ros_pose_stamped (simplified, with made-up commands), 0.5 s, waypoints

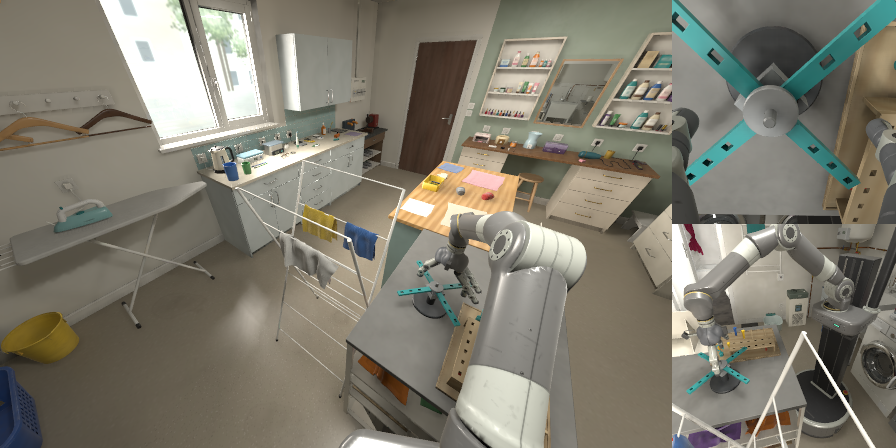R 686 -170 1014, -3 0 -100, -48 -87 1, 149, tips 0 -87 177, 30 124 157, 0 85 179, -30 124 157. Base. Camera 27 170 1738, 80 12 -58, 14 -99 0
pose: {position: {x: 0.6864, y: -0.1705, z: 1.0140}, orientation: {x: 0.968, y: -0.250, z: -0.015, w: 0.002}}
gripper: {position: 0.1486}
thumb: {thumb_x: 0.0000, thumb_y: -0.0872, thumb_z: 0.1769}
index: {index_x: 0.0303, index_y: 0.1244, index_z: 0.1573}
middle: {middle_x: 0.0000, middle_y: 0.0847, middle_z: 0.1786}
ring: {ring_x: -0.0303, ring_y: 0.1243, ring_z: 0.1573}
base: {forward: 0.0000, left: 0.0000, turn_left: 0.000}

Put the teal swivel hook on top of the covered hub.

pose: {position: {x: 0.6523, y: -0.2724, z: 1.0441}, orientation: {x: 0.969, y: -0.246, z: -0.013, w: 0.031}}
gripper: {position: 0.1114}
thumb: {thumb_x: 0.0000, thumb_y: -0.0718, thumb_z: 0.1761}
index: {index_x: 0.0303, index_y: 0.1239, index_z: 0.1576}
middle: {middle_x: 0.0000, middle_y: 0.0609, middle_z: 0.1779}
ring: {ring_x: -0.0303, ring_y: 0.1242, ring_z: 0.1574}
